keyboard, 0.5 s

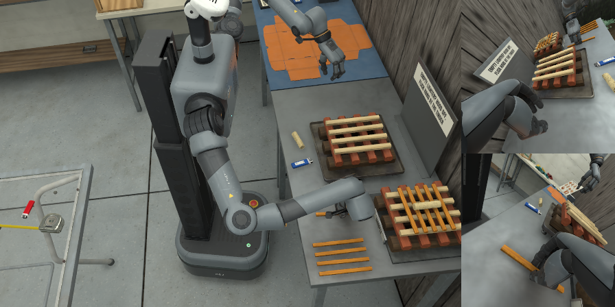R 267 1263 749, 0 100 0, -2 0 100, 8, tips 16 32 124, 24 57 125, 6 57 124, -13 40 64. L 291 1096 1265, 1 100 0, -68 1 73, 25, tips 17 -26 124, 25 -67 125, 6 -68 124, -13 -40 67. Base. Camera 2100, -7 77 63, 100 9 0

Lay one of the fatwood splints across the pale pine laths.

R> r4 w12 z5 thumb -2 -13 3 index 0 9 1 middle 0 7 1 ring 0 0 1
